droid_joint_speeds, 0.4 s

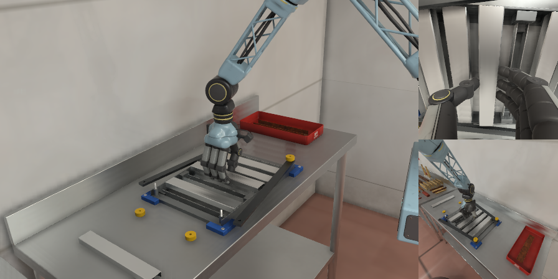R joints 12 38 13 108 -13 36 -70, 695 -29 46, -1 0 -100, 20 98 0, 35, tips 0 -30 175, 30 28 178, 0 28 178, -30 28 178. Torso joints 469. Camera 169 1003 665, 45 -80 -40, -88 -47 -5

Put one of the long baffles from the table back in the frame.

[0.01, -0.05, 0.02, 0.00, 0.01, 0.05, -0.01, 0.75, 0.000, -0.031, 0.008, 0.000, 0.020, 0.006, 0.000, 0.020, 0.006, 0.000, 0.021, 0.006, 0.000]
